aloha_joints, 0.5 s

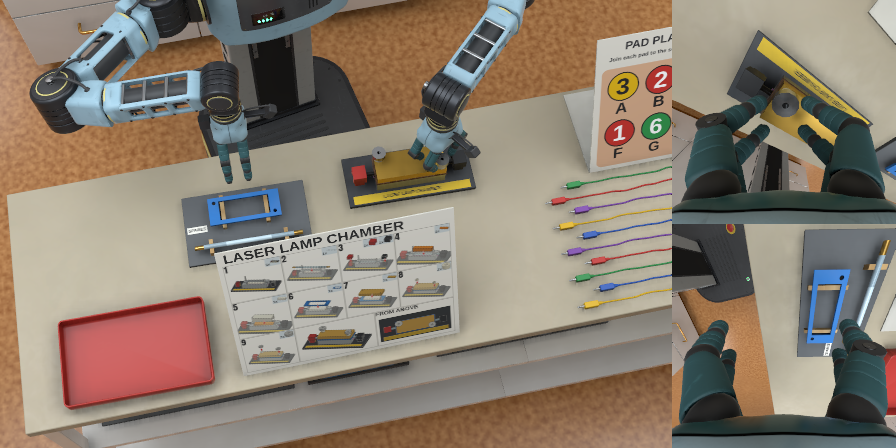R joints 99 62 -77 130 -74 103 -98, 348 -196 935, 1 0 -100, 98 -21 1, 112, tips 19 -66 131, 19 66 131, -19 66 131, -19 -66 131. L joints 99 43 -91 98 -83 95 -12, 487 172 892, 0 0 -100, 40 -92 0, 34, tips 18 25 131, 19 -25 131, -19 -25 131, -19 24 131. Torso joints 562. Base. Camera 1239 -310 2625, -36 13 -92, 36 93 -1
[1.731, 0.754, -1.582, 1.703, -1.444, 1.652, -0.209, 0.31, 0.018, 0.025, 0.131, 0.019, -0.025, 0.131, -0.019, -0.025, 0.131, -0.019, 0.024, 0.131, 1.723, 1.081, -1.342, 2.274, -1.284, 1.794, -1.702, 1.00, 0.019, -0.066, 0.131, 0.019, 0.066, 0.131, -0.019, 0.066, 0.131, -0.019, -0.066, 0.131, 0.562, 0.000, 0.000, 0.000]

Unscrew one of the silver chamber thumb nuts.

[1.691, 0.798, -1.535, 1.687, -1.473, 1.683, -1.595, 0.30, 0.018, 0.025, 0.131, 0.019, -0.025, 0.131, -0.019, -0.025, 0.131, -0.019, 0.025, 0.131, 1.723, 1.081, -1.342, 2.273, -1.284, 1.794, -1.702, 1.00, 0.019, -0.066, 0.131, 0.019, 0.066, 0.131, -0.019, 0.066, 0.131, -0.019, -0.066, 0.131, 0.562, 0.000, 0.000, 0.000]
